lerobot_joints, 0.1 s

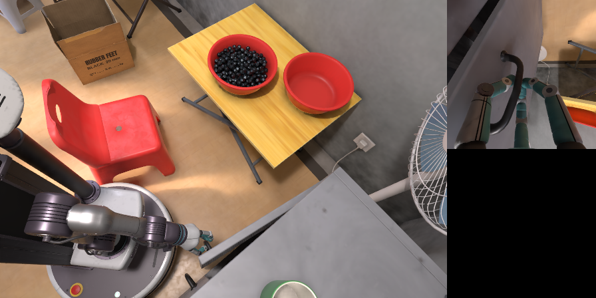R joints -3 -6 139 8 -82, 397 21 549, 64 4 -77, 4 100 8, 6, tips 0 -16 124, 6 3 122, -6 3 122. Torso joints 105. Camera 390 -73 1473, 2 41 -91, 99 11 7
{"j1.pos": -3.5, "j2.pos": -5.7, "j3.pos": 138.5, "j4.pos": 7.6, "j5.pos": -82.3, "grip.pos": 5, "thumb_x.pos": 0.0, "thumb_y.pos": -15.9, "thumb_z.pos": 123.9, "index_x.pos": 5.6, "index_y.pos": 3.3, "index_z.pos": 121.9, "middle_x.pos": -5.6, "middle_y.pos": 3.3, "middle_z.pos": 121.9, "t1.pos": 104.9}

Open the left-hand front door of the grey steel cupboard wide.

{"j1.pos": -9.9, "j2.pos": -7.9, "j3.pos": 140.6, "j4.pos": 7.8, "j5.pos": -81.7, "grip.pos": 25, "thumb_x.pos": 0.0, "thumb_y.pos": -22.2, "thumb_z.pos": 122.9, "index_x.pos": 19.0, "index_y.pos": 10.9, "index_z.pos": 123.0, "middle_x.pos": -19.0, "middle_y.pos": 10.9, "middle_z.pos": 123.0, "t1.pos": 104.9}
